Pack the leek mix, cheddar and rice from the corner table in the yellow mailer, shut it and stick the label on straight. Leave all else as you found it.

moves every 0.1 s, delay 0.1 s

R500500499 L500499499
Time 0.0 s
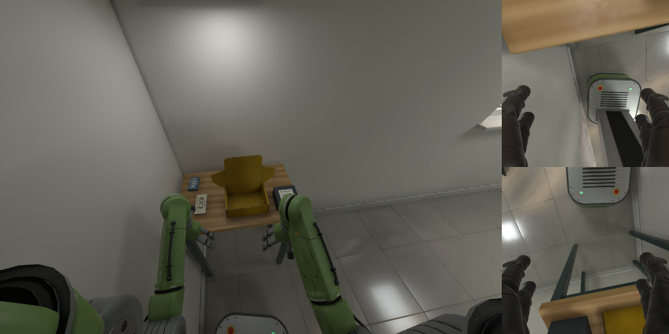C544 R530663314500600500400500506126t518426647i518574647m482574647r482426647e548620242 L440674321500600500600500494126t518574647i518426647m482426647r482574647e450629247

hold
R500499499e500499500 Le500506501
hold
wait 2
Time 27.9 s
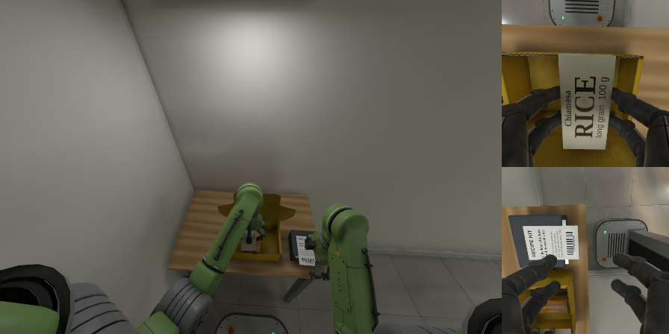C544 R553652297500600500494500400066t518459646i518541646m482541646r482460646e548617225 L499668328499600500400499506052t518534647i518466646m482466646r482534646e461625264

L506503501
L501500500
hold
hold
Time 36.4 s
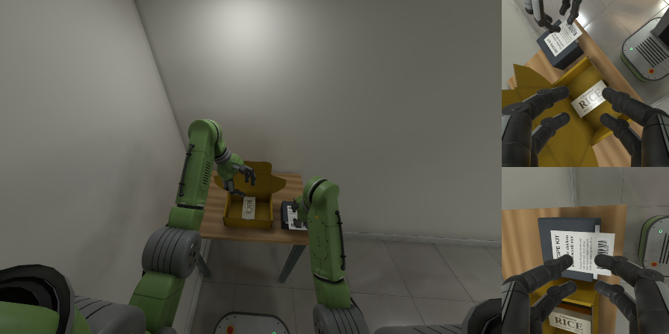C544 R547650341499596528495528404028t518477646i518521645m482521645r482479645e549629253 L493620353544590496441526424038t518527647i518473647m482473647r482527647e456597285

R491471544494495519500 L494460530485475489500
R491472542492496521500e508483533 L493463530485477491500e490475531
R491473540491497521500 L493471529488481493500
R492473539489497521500 L495481525491486496500e494490528
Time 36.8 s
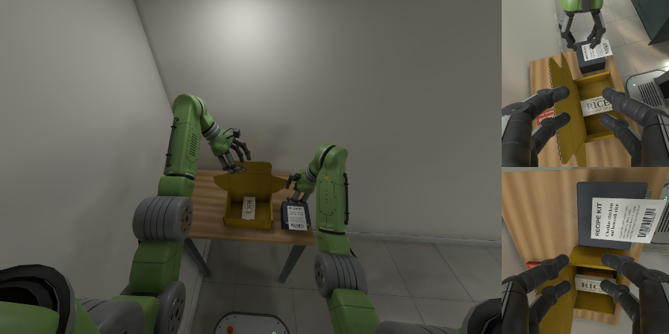C544 R542639359471594518494517402037t518474646i518527646m482527647r482473646e552618277 L490604366559581494475512404038t518527647i518473647m482473647r482527647e452583296

R491474538491498520500 L498497520493490498500e498497520
R491477533493499517500 L500510515495492500500
R492483523496500511500 L501517512496493501500
R493492511499501507500 L502518509497494500500
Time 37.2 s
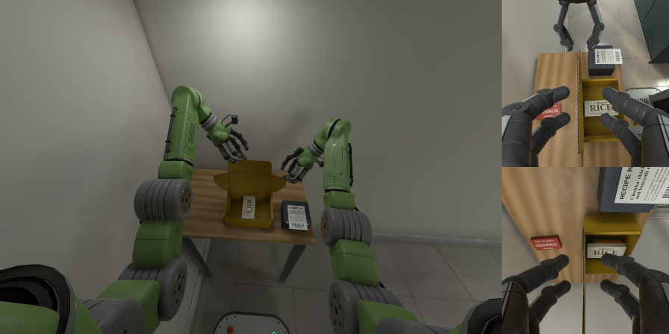C544 R537627375447585503495501400037t518473646i518527646m482527647r482473646e558602299 L490602375561579494489501401038t518527647i518473647m482473647r482527647e450578304

R493504497500501505500 L501511504
R495509490501500504500
R497506492
L500500498
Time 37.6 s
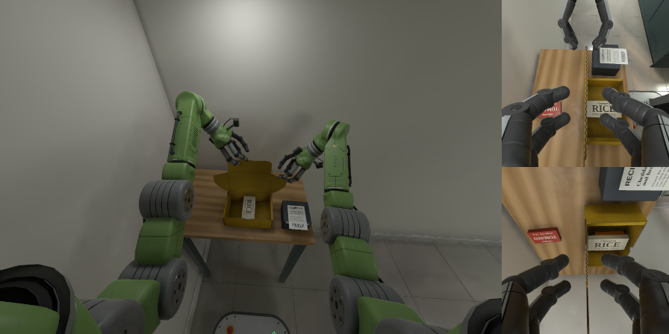C544 R535628375442581503495500400037t518473646i518527646m482527647r482473646e559603301 L490606378562579495493499400038t518527647i518473647m482473647r482527647e451581307

hold
hold
hold
hold
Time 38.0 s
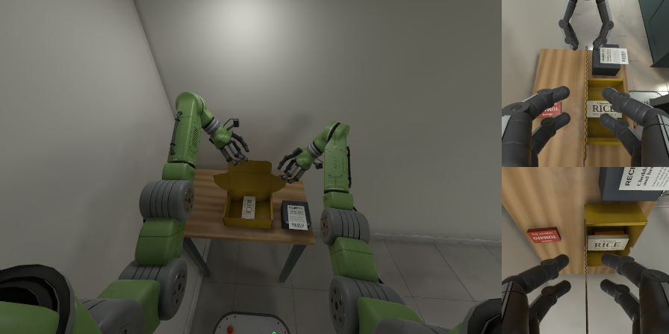C544 R534629375441581503495500400037t518473646i518527646m482527647r482473646e559604301 L490607378562579495493499400038t518527647i518473647m482473647r482527647e451582307

R500499497 L499499496
hold
hold
hold
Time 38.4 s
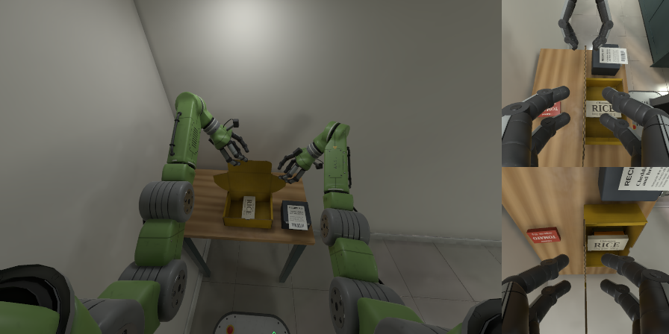C544 R534629375441581503495500400037t518473646i518527646m482527647r482473646e559604301 L490607377562579495493499400038t518527647i518473647m482473647r482527647e451582307

L500499499
Rm500499500r500501500 Lt500498500i500501500m500501500r500499500
R499503498499500500500t500504500i500496500m500495500r500505500 L500503499499500500500t500494500i500505500m500505500r500495500
R498510498499501500500 L500508500498500500500
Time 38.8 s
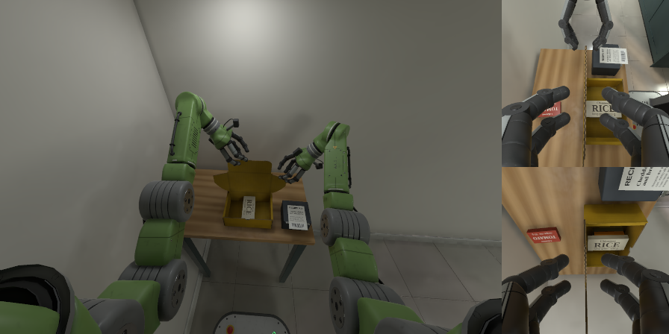C544 R534629375441581503495500400037t518474646i518527646m482526647r482473646e559604300 L490607377562579495493499400036t518526647i518474647m482474647r482526647e451582306

R498513498t500504500i500496500m500495500r500505500 L500512500t500494500i500505500m500505500r500495500
R498514498t500504500i500496500m500495500r500505500 L500513500t500494500i500505500m500505500r500495500
R498513499500500500500t500504500i500496500m500495500r500505500e499503500 L500513499t500494500i500505500m500505500r500495500e501513503
R498513499t500504500i500496500m500495500r500505500 L500513498500499501500t500494500i500505500m500505500r500495500
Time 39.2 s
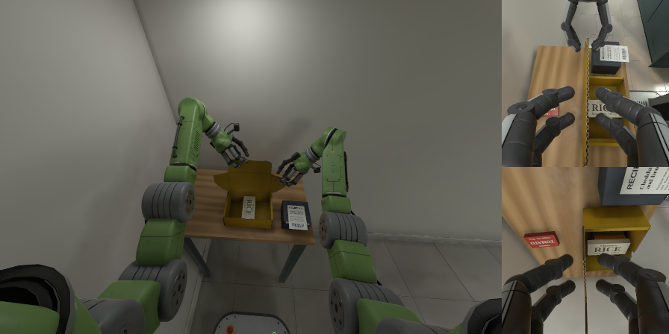C544 R534635374441581502494499400027t518479646i518522646m482520647r482480646e559607300 L490612378562579494493497400022t518518647i518480647m482480647r482520647e451584307

R497511498t500504500i500496500m500495500r500505500 L500512498t500494500i500505500m500505500r500495500
R498511498t500504500i500496500m500495500r500505500 L500511498500500500500t500494500i500505500m500505500r500495500
R499507498t500504500i500496500m500495500r500505500 L499507498t500494500i500505500m500505500r500495500
R499503498t500504500i500496500m500495500r500505500 Lt500494500i500505500m500505500r500495500
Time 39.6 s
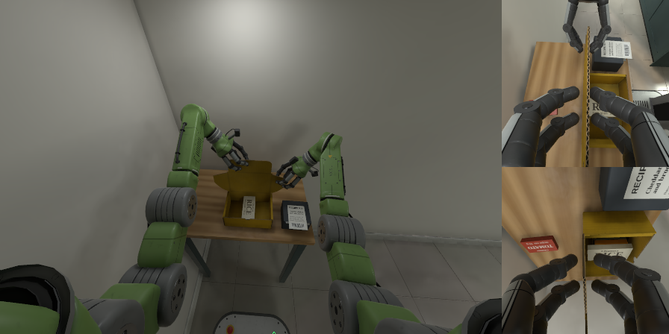C544 R533640375441581502494499400017t518484646i518517646m482514647r482486646e558609299 L490617378561579494494497400009t518510647i518486647m482486647r482514647e451588307

Rt500504500i500496500m500495500r500505500 Lt500495500i500505500m500505500r500495500
Rt500504500i500496500m500495500r500505500 Lt500496499i500505500m500505500r500495500
Rt500504501i500496501m500494500r500499500 Lt500499499i500506500m500505500r500495500
Rt500504501i500496501m500495500r500499500 Lt500497498i500503499m500502499r500496499
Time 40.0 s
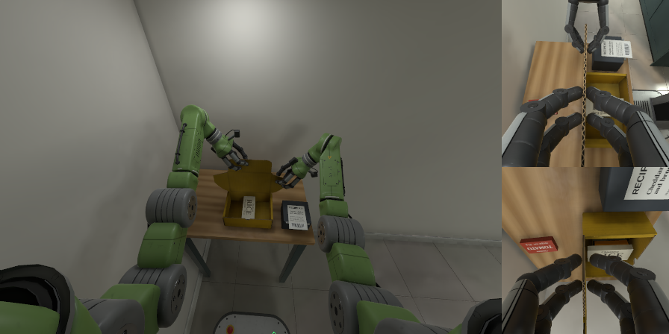C544 R533641374441581503494499400007t518489646i518513646m482508647r482490647e558610299 L490618378561579494494497400000t518506648i518490647m482490647r482509647e451589307

Rt500505500i500495500 Lt500487494i500515493m500515493r500486493
Rt500501500i500494500m500499500 Lt500478488i500526484m500526484r500474484
Rt500503499i500496499m500495498r500504499 Lt500474484i500533478m500533478r500469479
Rt500512494i500484492m500481490r500517492 Li500533478
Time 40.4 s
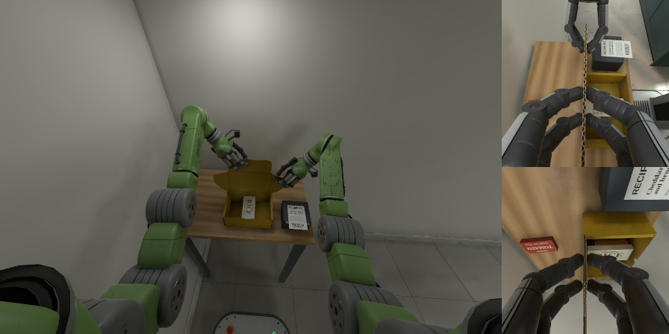C544 R533641374441581503494499400001t518492647i518509647m482507648r482489647e558610299 L490618378561579494494497400000t518505647i518492647m482492646r482505646e451589307

Rt500522488i500473483m500470481r500529484 Lr500471481
Rt500526484i500468478m500465476r500532479 Lm500532480
Rt500524485i500469479r500531480
L499499495505500500500
Rr500530481 L499499492512500499500
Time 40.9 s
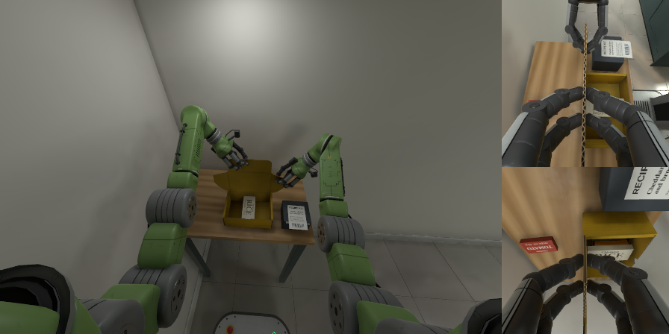C544 R532641374441581502494499400000t518494646i518506646m482505646r482492645e558610298 L490618378561579495494498400000t518505646i518492646m482492646r482505645e451589307

L499500488519500498500
L499501485525500498500
L499502484528500498500
L499504485529500498500
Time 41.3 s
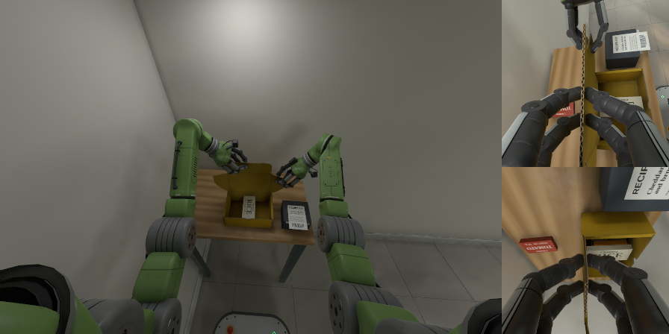C544 R532641374441581502494499400000t518494646i518506646m482505646r482492645e558610298 L490618374563575520495529405000t519504646i518491646m482493646r482506645e450603294

R501499500 L499506486529501498500t500478487
L499508487528501499500
L499510489528501499500
L499511490529501498500
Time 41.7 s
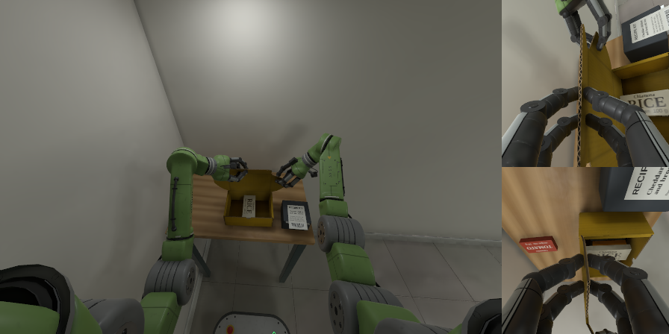C544 R532641375441581503495499400000t518494646i518506646m482505647r482493645e558610299 L490621369564559549496567426000t519503646i518490647m482493646r482506645e450622275

L499512491529501498500
L499513492529501498500i500536477
L499515493529500498500
L499515495530500498500
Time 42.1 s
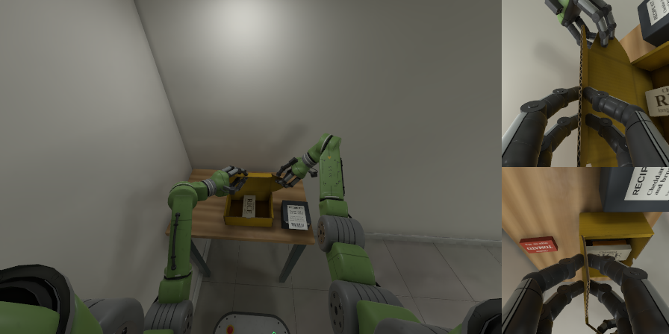C544 R533641375441581503494499400000t518494646i518506646m482505647r482493645e558610299 L490624367566531568497592461000t519503646i518490647m482493646r482506645e450635256

Rt500523486r500529482 L499516496530501498500
L498516498529501498500
L498514500524500498500
L498511501518500498500
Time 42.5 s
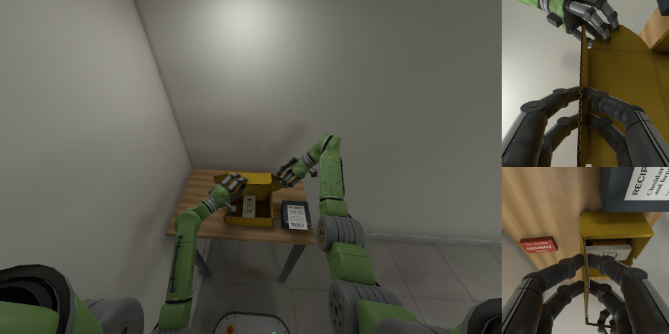C544 R532641375441581503494499400000t518494646i518506646m482505647r482493645e558610300 L490630366567498574500600503000t519503646i518490647m482493646r482506645e450643243

L499506500506500499500
L499498500493500500500
L499492499482501501500i500537475
L499489500474501501500
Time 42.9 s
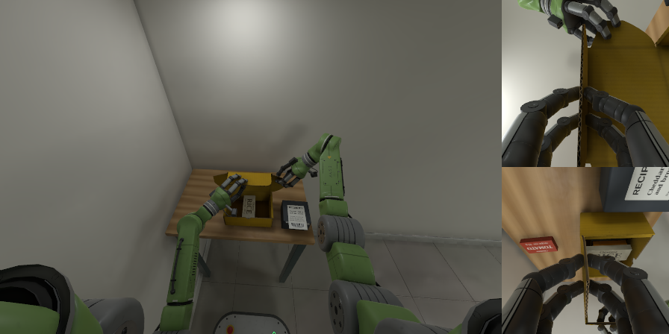C544 R532641375441581503494499400000t518494646i518506646m482505647r482493645e558610299 L490630366566496575500600505000t519503646i518491647m482493646r482505645e450644242

L499487501471501501500
L499487503470500502500
L500487505471500502500
L500487505472500502500
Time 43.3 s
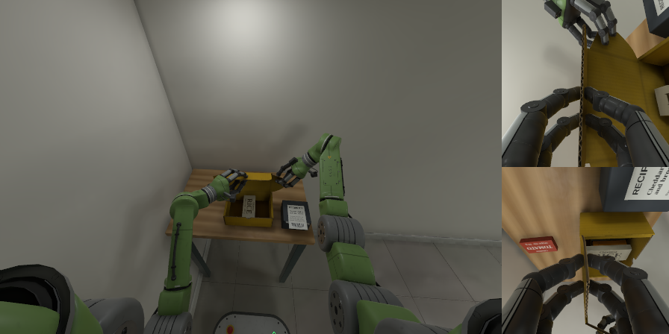C544 R533641375441581503494499400000t518494646i518506646m482505647r482493645e558610299 L490625367566528570498593464000t519503646i518491647m482493646r482505645e450639250

L499489505476500502500
L499492504481500501500
L499495501489501501500
Rm500465475r500528483 L498497499496501501500
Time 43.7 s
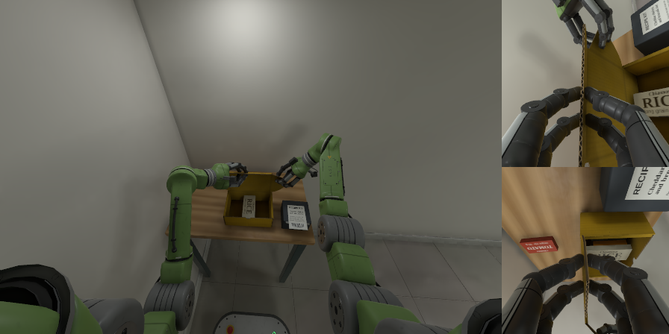C544 R532641375441581503494499400000t518494646i518506646m482505647r482493645e558610299 L490622368565549558497578438000t519503646i518491646m482493646r482505645e450630265

L499498498499500500500
L499499498
L500499499
L500499499
hold
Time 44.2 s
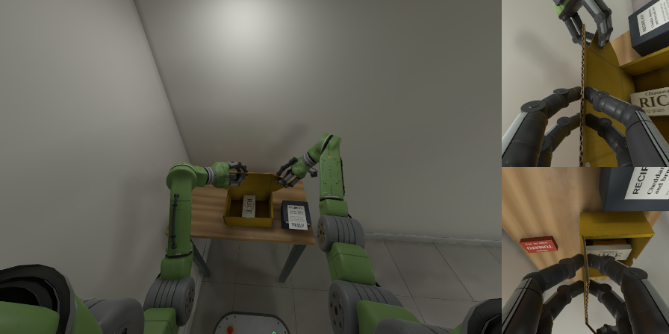C544 R532641375441581503494499400000t518494646i518506646m482505647r482493645e558610299 L490622368565552556496576435000t519503646i518491646m482493646r482505645e450629267

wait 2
Lt500488494i500520489m500517491r500485492
Lt500501500i500501500m500501500r500499500
Li500499500m500499500r500501500
Lt500501500i500499500m500499500r500501500
Lt500501499i500499499m500499499r500501499
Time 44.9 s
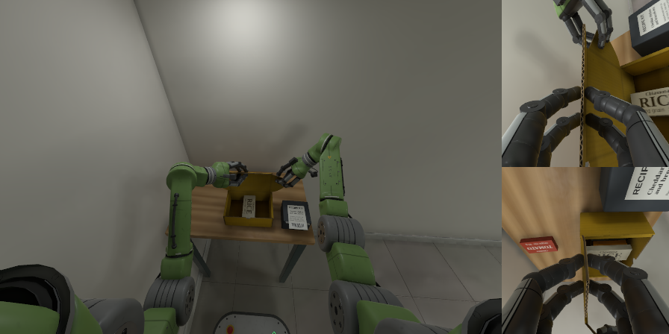C544 R533641375441581503494499400000t518494646i518506646m482505647r482493645e558610299 L490622368565552556496576435001t519506647i518489647m482491647r482507646e450629267

Lt500502499i500498499m500498499r500502499
Lt500510499i500492499m500492499r500509500
Lt500515500i500487499m500486500r500515501
Lt500518501i500485500m500484501r500518501
Li500491501m500490501r500512501
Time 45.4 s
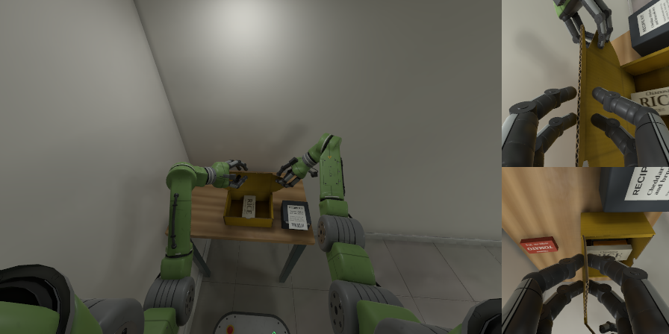C544 R533641375441581503494499400000t518494646i518506646m482505646r482492645e558610299 L489622368565552556496576435023t519518646i518479646m482481646r482518646e450629267

hold
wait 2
L499499498
L499498497
L500497496
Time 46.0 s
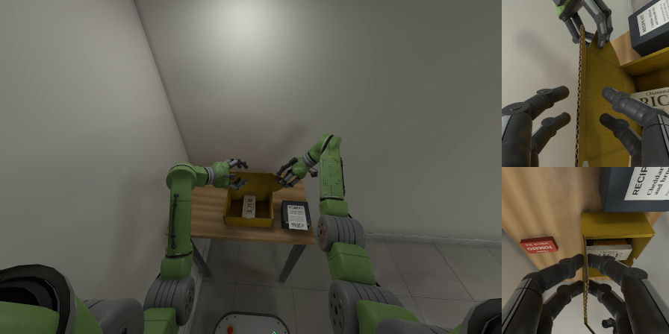C544 R533641375441581502494499400000t518494646i518506646m482505646r482492645e558610299 L489622368565552556496576435038t519527647i518473647m482474647r482527647e450629267

L500495494
L499492490
L498488486
L498487483
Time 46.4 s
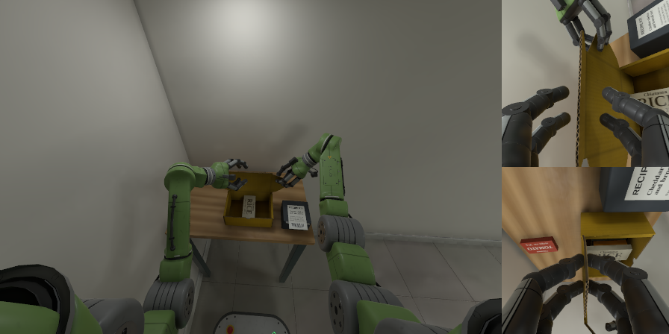C544 R533641375441581502494499400000t518494646i518506646m482505646r482492645e558610299 L489620366565551556496576435038t519527647i518473647m482474647r482527647e450629265

L499485484502502501500
Rm500465474 L499484487505504504500
L497481496509508508500
L496475507514512512500
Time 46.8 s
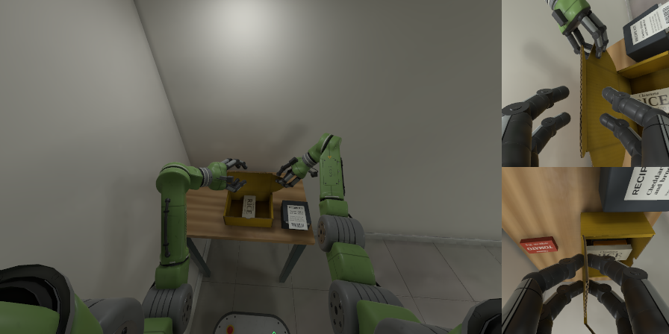C544 R533641375441581502494499400000t518494646i518506646m482505646r482492645e558610299 L489614360565551556492578438038t519527647i518473647m482474647r482527647e450628263

L494475518518517517500
L493479527521523522500
L491486532522527524500
L490493534521529524500
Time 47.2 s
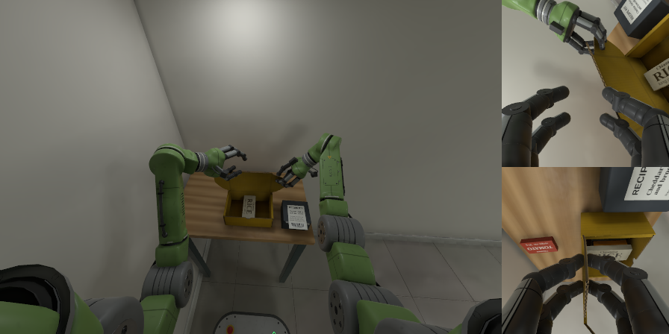C544 R533641375441581503494499400000t518494646i518506646m482505646r482492645e558610299 L486604367566554553458584466038t519527647i518473647m482474647r482527647e448622277

L490499533521531524500
L489503531521532523500
L488507527520533521500
L486511523519534519500
